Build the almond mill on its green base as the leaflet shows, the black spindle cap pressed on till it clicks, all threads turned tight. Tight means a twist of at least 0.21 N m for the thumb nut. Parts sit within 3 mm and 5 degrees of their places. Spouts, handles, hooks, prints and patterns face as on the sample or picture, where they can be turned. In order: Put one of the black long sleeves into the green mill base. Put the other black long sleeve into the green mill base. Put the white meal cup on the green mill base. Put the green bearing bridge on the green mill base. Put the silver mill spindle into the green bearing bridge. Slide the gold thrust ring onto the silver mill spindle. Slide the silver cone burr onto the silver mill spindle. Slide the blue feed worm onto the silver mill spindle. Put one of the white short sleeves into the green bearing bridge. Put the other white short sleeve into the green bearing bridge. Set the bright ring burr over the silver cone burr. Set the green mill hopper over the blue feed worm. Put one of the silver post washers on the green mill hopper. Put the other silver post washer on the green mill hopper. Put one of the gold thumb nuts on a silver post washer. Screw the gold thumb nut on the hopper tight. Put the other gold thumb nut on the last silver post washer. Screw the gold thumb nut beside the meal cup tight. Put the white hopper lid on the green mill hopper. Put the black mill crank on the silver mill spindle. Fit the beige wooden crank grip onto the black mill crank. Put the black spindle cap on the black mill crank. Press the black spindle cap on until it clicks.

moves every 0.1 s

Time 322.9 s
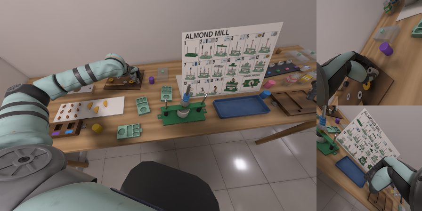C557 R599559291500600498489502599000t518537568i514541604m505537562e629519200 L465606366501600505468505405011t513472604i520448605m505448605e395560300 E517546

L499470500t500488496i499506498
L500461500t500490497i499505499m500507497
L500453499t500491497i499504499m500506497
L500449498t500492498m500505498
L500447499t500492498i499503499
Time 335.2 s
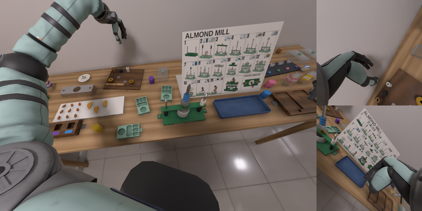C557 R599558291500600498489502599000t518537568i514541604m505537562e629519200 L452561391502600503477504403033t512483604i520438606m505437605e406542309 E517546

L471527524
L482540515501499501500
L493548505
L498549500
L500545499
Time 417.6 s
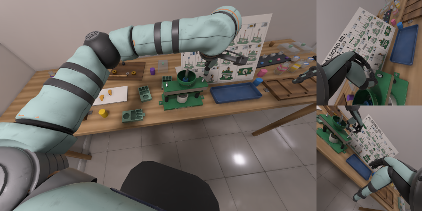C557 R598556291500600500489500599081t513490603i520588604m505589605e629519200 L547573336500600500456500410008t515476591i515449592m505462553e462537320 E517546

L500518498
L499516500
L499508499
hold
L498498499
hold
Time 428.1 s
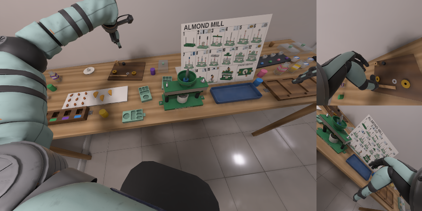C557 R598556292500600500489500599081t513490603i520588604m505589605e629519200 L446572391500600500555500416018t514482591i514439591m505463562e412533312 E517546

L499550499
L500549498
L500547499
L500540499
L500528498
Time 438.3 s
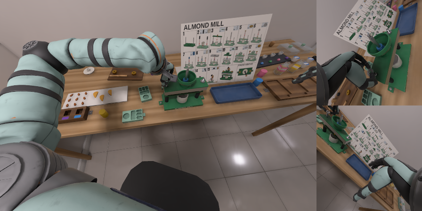C557 R598556292500600500489500599081t513490603i520588604m505589605e629519200 L507579331501600500454500411008t515476591i515449591m506462553e421539317 E517546

hold
hold
L499499499
L500500499
L500501499
L499501499
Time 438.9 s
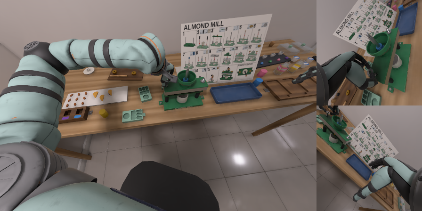C557 R598556292500600500489500599081t513490603i520588604m505589605e629519200 L508580331501600500454500411008t515476591i515449591m506462553e422539317 E517546

hold
L498500499t500494498i500505499
L499500499
L500499500
L500499500
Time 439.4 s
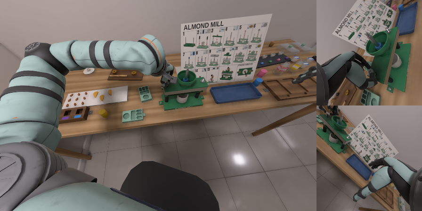C557 R598556292500600500489500599081t513490603i520588604m505589605e629519200 L508581331501600500454500411008t514476592i515449592m506462553e421540317 E517546

L500499499
L500499498
L499499498
L498500498
L498500499
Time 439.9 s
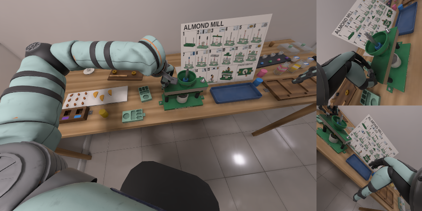C557 R598556292500600500489500599081t513490603i520588604m505589605e629519200 L508581331501600500454500411008t514476592i515450592m506462553e422540317 E517546

L498501500
L499502500
L499502499
L499501499
hold
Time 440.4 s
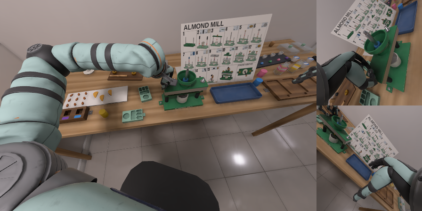C557 R598556292500600500489500599081t513490603i520588604m505589605e629519200 L508583331501600500454500411008t514476592i515450592m506462553e421541317 E517546

hold
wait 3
L499502499t502489495i502508496m500500501
L499505499t503483491i503513492
L499505499t503480488i504516489
L499504499t502485492i503513492
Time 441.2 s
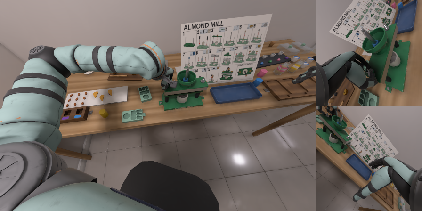C557 R598556292500600500489500599081t513490603i520588604m505589605e629519200 L508585331501600500454500411007t515476592i515449592m506462553e421542317 E517546

Lt500495498i501505498
L499500499t499501500i500499500
Lt499502500
Lt499503500i500497500
Lt500504501i500497500
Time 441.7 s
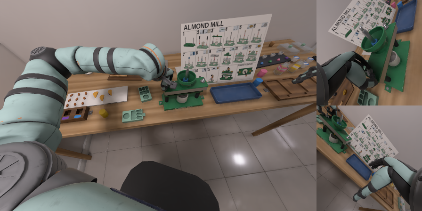C557 R598556292500600500489500599081t513490603i520588604m505589605e629519201 L508586331501600500454500411009t515477591i515448592m506462553e421543317 E517546

Lt499506501i499492500m500500501
Lt499506500m500501504
Lt499505499m500501506
Lm500501506
Lt500500499m500500505
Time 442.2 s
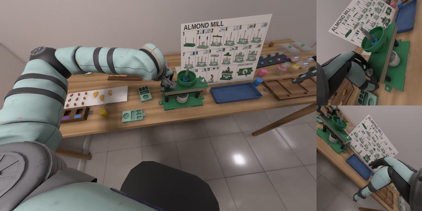C557 R598556292500600500489500599081t513490603i520588604m505589605e629519200 L508585331501600500454500411019t514484591i514441592m506464558e421543317 E517546

Lt500497500m500501504
Lm500500503
Lm499500504
L500500499
Lm500499504
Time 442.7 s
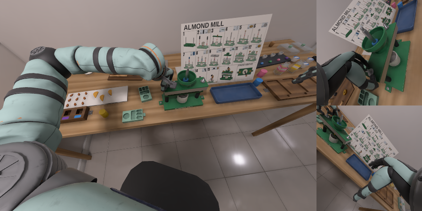C557 R598556292500600500489500599081t513490603i520588604m505589605e629519201 L508585331501600500454500411016t514481591i514440592m505464562e421543317 E517546

Lm500499503
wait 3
Lm500500499
hold
hold
Li500501500m500500498
L499496499
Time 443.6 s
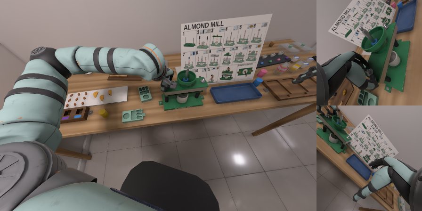C557 R598556292500600500489500599081t513490603i520588604m505589605e629519200 L508585331501600500454500411016t514481591i514441592m505463563e421543317 E517546

L499490499
L500486499m501501499
L500485499m500501500
L499488499
hold
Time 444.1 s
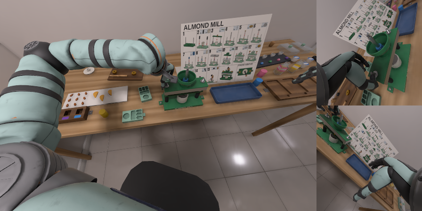C557 R598556292500600500489500599081t513490603i520588604m505589605e629519200 L508580331501600500454500411016t514481591i514441592m505464562e422539317 E517546

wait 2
L499498499i500499500
Lt501501502i500497503
Lt501507509i499490510
Lt501519513i498479513
Lt500526511i499476509
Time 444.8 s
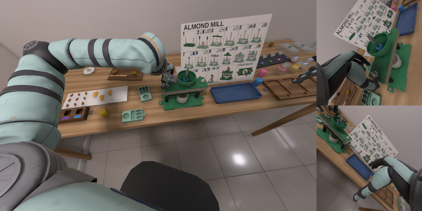C557 R598556292500600500489500599081t513490603i520588604m505589605e629519200 L508579331501600500454500411035t515492602i512425604m505464562e422539317 E517546

Lt499522505i500481502
Lt498513500
Lt499506498
hold
Li500499500
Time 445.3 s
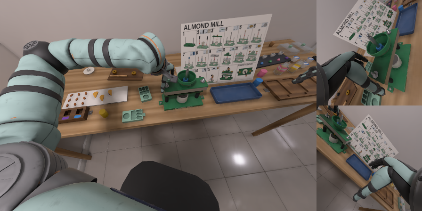C557 R598556292500600500489500599081t513490603i520588604m505589605e629519200 L508579331501600500454500411060t513510603i513411604m505464562e422539317 E517546

hold
L495499504t499489502i500512502
L489501511500499500500t499483502i500517502
L481502519500498500500t500483501i500515501
L474504527500497500500t500487500i500511500
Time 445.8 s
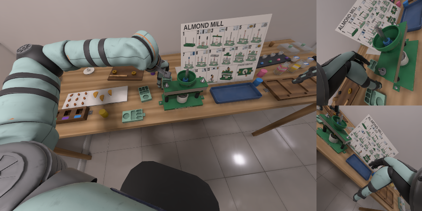C557 R598556292500600500489500599081t513490603i520588604m505589605e629519200 L502581337501600499455500410037t513495605i513427605m505464562e417540316 E517546

L469505532500496500500t500498500i500502500
L467504533501496500500t501487499i501514499m500500498
L467505534501496501500t500497500i500503500m500499500
L467505534501496501500t501488499i501511499m500500499
L467505534500496500500t500503500i500496500m500500501
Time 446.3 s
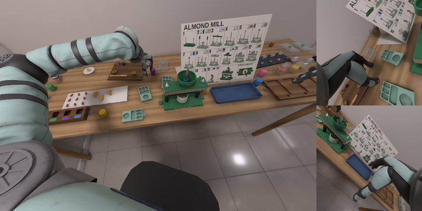C557 R598556292500600500489500599081t513490603i520588604m505589605e629519200 L484584357500600500462500407021t513484604i513437605m505463562e406542310 E517546

L468505535500496500500
L468504534501496500500
L468505534501496500500
L467505534501496500500
L467504534501497501500
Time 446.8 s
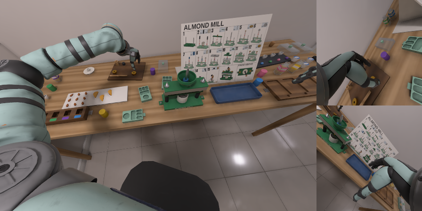C557 R598556292500600500489500599081t513490603i520588604m505589605e629519200 L466588377500600499469500405028t513489604i513432605m505464562e401544307 E517546

L470508531501497501500
L475516526501497500500
L483519518501497500500
L492518508
L498512502
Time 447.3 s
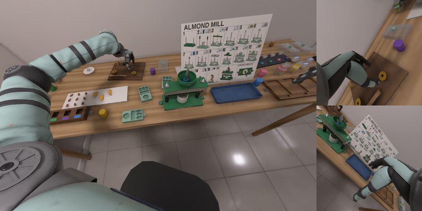C557 R598556292500600500489500599081t513490603i520588604m505589605e629519200 L456597387500600500473500404028t513489604i513432605m505464562e403549307 E517546

hold
hold
hold
L500499498
hold
hold
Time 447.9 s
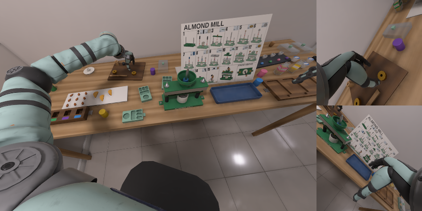C557 R598556292500600500489500599081t513490603i520588604m505589605e629519200 L456598387500600500473500404028t513489604i513432605m505464562e403550307 E517546

hold
hold
L500498499
hold
L501498499
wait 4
L499500499
L499508499
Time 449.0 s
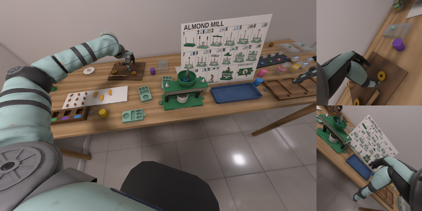C557 R598556292500600500489500599081t513490603i520588604m505589605e629519200 L457598388500600500473500404028t513489604i513432605m505464562e403550307 E517546

L499516499
L499521500
L499523499t500496500i500503500
L500518499500501500500t500494500i500505500
L500511499
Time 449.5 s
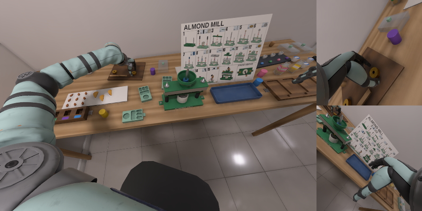C557 R598556292500600500489500599081t513490603i520588604m505589605e629519200 L456609388500600500473500404025t513487604i513435605m505464562e404556307 E517546

L500504499500500500500t500498500i500502500
Lt500494499i500506499m500500498
Lt499500500i500501500m501500500
Lt500496499i500505499m500500499
Lt500498501i500502501m500500501
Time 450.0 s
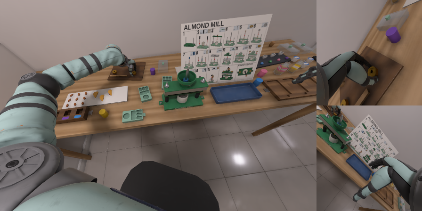C557 R598556292500600500489500599081t513490603i520588604m505589605e629519200 L456611388500600500473500404017t513482604i513440605m505464561e404556307 E517546

Lt500497500i500503500
Lt500497501i500503501
Lt500501500i500505500
Lt500499500i500501500
Lt500495499i500504499m500500499
Lt501489498i501507498m500500497
Li501508498
Lt501490498i501510498m500500497
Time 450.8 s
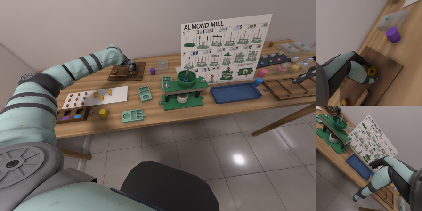C557 R598556292500600500489500599081t513490603i520588604m505589605e629519200 L456611388500600500473500404013t513479604i513443605m505464559e404556307 E517546

Lm500500497
hold
Lm500500497
hold
L500495499t501486496i502513496m500500497
L500488499t501484496i502514496
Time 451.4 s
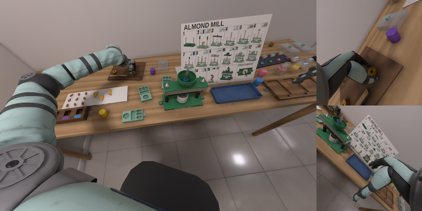C557 R598556292500600500489500599081t513490603i520588604m505589605e629519200 L456610388500600500473500404013t513479604i513443606m505464555e404556307 E517546

L500478499i502516495m500499498
L499469499t501484496
L499462499
L500454499
L500449499
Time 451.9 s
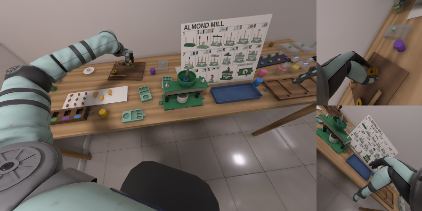C557 R598556291500600500489500599081t513490603i520588604m505589605e629519200 L456593388500600500473500404013t513478605i513444605m505463553e403548307 E517546

L500448498
L503450496
L511452493
L522460487
L533474481500501500500
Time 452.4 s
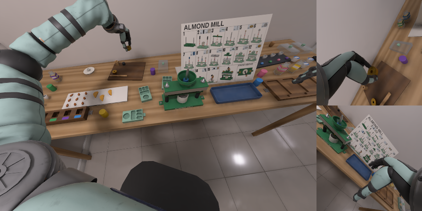C557 R598556292500600500489500599081t513490603i520588604m505589605e629519200 L462567385500600500473500404013t513478605i513444605m505463553e405538309 E517546

L540486477
L543493475500501500500
L544497475
L543499475499501499500
L543499475e523494510
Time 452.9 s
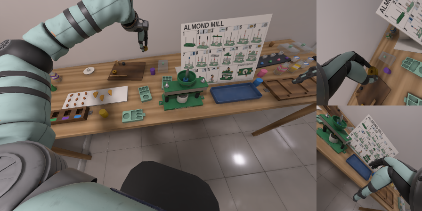C557 R598556292500600500489500599081t513490603i520588604m505589605e629519200 L485564372500600500471500404013t513478605i513444605m505463553e414535314 E517546

L543498475500501500500
L543497474500502500500
L543497474
L543498475500501500500
L543498475
